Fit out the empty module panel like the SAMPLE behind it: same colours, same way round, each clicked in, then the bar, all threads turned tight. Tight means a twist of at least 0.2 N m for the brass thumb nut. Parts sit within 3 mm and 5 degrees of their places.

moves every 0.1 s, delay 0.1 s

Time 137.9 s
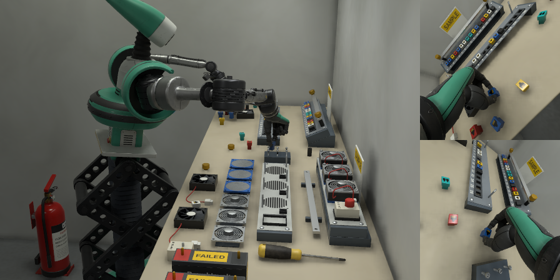C518 R557653710500600500557500582008t515529624i515561625m507544569r490540561l479540555e511586614 L524651820500600500407500537004t515467624i515439625m507456567r490460559l479459554e419592837

R504475487500520500500 L518476510500478500500
R506477481500528500500m500500497r500501497l500501498 L525482513500469500500m500500497l500500498
R507480477500535501500 L531491516500463500500
R509481475500539501500m500500497l500501498 L535496518500459500500m500499498r500499499l500499499e534486498
R509483474500540500500e498491500 L535499520500458500500
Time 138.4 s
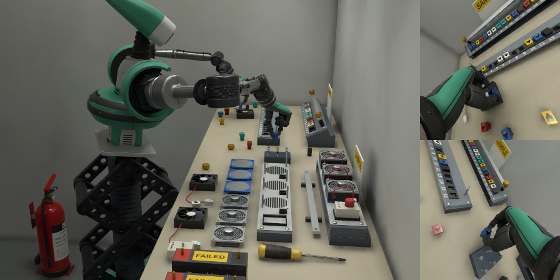C518 R560641701500600500590500543009t515529624i515561625m507544565r491541557l479541552e507582610 L537644826499600499402499482004t515467624i515439625m507456564r490459557l478459551e430586836

R509486474499541500500m500501498r499501499l500501499e502489505 L535499520501457500500
R509489474499541500500e505489509 L535499519501457500500r499498499
R508495474499541501500e507493510 L535501519501457500500
R509498474500541500500r500502499e508494512 L535500519501457500500
R508501475499539501500e509496513 L534501519501459500500
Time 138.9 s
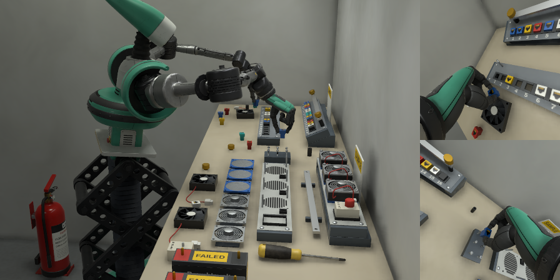C518 R564636687501600501596500471009t515529624i515561625m507545563r490542556l478542551e509578613 L556643837500600499442499419005t515467624i515439625m507455563r490457556l478458551e456581827

R508500477499535501500e509495515 L531500517501463500500
R506501482499528501500 L524502513501470500500
R504500488499520500500 L517500508501478500500
R501500493499512500500 L508501505500487500500
R500499497 L503500502500495500500
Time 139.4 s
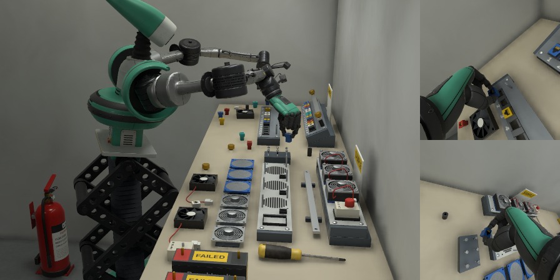C518 R567636678500600500573499432009t515529624i515561625m507545563r490543556l478542551e512577618 L567643843500600500486500401005t515467624i515439625m507455563r490457556l478458551e478585810

hold
hold
hold
L500503498503499501500
L500507498506498502500
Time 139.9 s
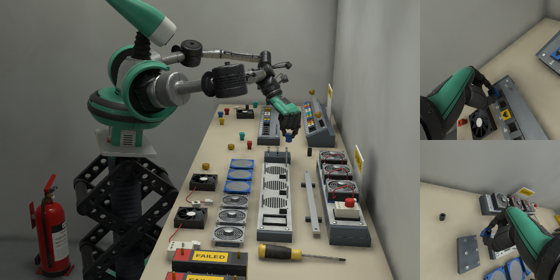C518 R567636678500600499573499432009t515529624i515561625m507545563r490543556l478542551e513577618 L567644843500600500487500401005t515467624i515439625m507455563r490457556l478458551e478585809

L500510498505498502500
L500510500
L500509500
L500507500
hold
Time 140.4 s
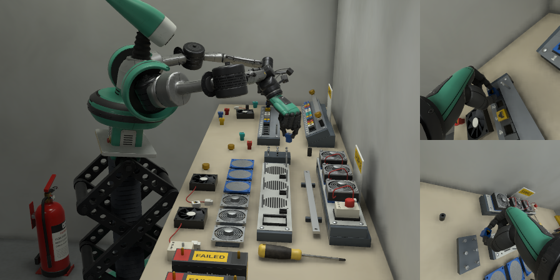C518 R567636678500600499573499432009t515529624i515561625m507545563r490543556l478542551e513577618 L567648843498600506489506401005t515467624i515439625m507455563r490457556l478458551e480588807

hold
L500504499t503476491i504523491
L500507499t505466484i507533483r500500501
L499512499t505464483i507535482
L499516499t505464482i507535481
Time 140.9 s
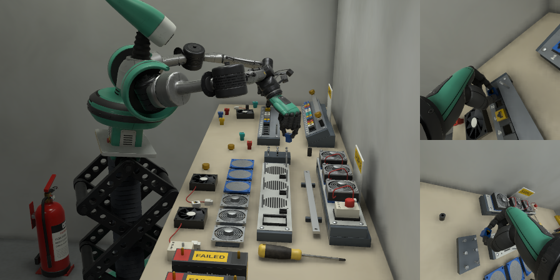C518 R567636678500600499573499432009t515529624i515561625m507545563r490543556l478542551e513577618 L567650842498600506489506401004t515466624i515439625m507455563r490457556l478458551e481589807

L500520500
L500523500
L500523500
hold
R503501504500500501500
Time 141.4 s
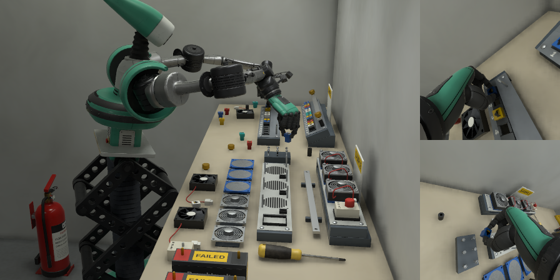C518 R566636677501600500573499432009t515529624i515561625m507545563r490543556l478542551e513577618 L567652842500600507489506401002t514463623i516437626m507455563r490457556l478458551e481591806

hold
R503501503
L500521501500500502500
hold
hold
L500524502t506465481i508541478r500500499
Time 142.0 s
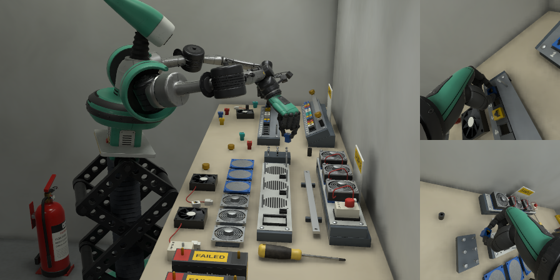C518 R566636678500600500573500432009t515529624i515561625m507545563r490543556l478542551e513577618 L567652842500600507489507401002t514463623i516437626m507455563r490457556l478458551e481591806

L500526502t507463479i509543475
L500527502t507462479
L500527502
R504501504
hold
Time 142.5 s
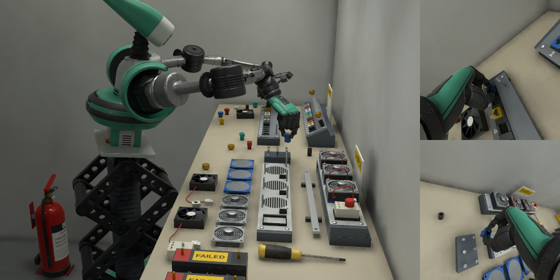C518 R566636677500600500573500432009t515529624i515561625m507545563r490543556l478542551e512577618 L568652841500600507489507401001t513460622i515434626m507455563r490457556l478458551e481591806

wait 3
L500514504t503481492i504526491
L500503504t500499500i500501500
L500501503t499500500i500499500
L499501502t500500499i500497500
Lt501500499i500497500
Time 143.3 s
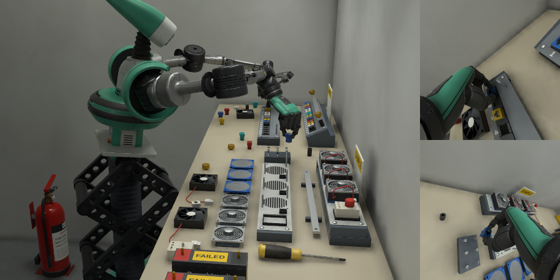C518 R567636678500600500573500432009t515529624i515561625m507545563r490543556l478542551e513577618 L568652842498600506489506401005t513464623i515433626m507455563r490457556l478458551e481590807

Lt500501499i500497500
L500500501t500511501i500494500m500501504r500501504l501502502
L500498501t500514502i500496500m500502507l500501503
L500493500t501515502i500499500m500502507r500502507l501502506
L499487499t501506501m500500506l500501503
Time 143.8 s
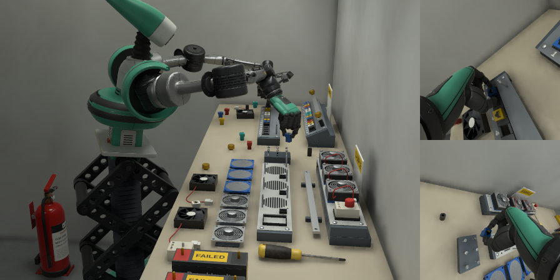C518 R567636678500600500573500432009t515529624i515561625m507545563r490543556l478542551e512577618 L567651843498600506489506401020t514477624i515427626m507457569r490458560l478459554e481590807

L499485499m500499504r500500503
L500487500t500498500m500500502r500500502l500500502
L500493500m500500502r500500502
hold
Lr500500502l500500502
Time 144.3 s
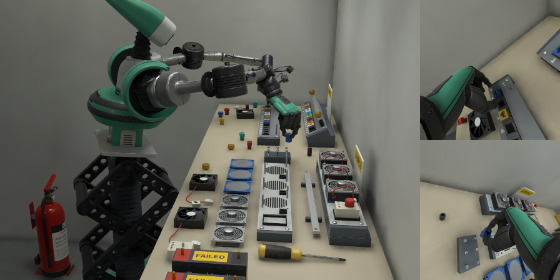C518 R567636678500600500573500432009t515529624i515561625m507545563r490543556l478542551e512577618 L567646842498600506489506401020t515478624i515428626m507457573r490459565l478460558e480588807

L500500500r500501501
L500500501
L500500507498500499500l501501501
Rt502520494i503481494 L500500513496500499500
L500501517496500499500
L501501516496500499500
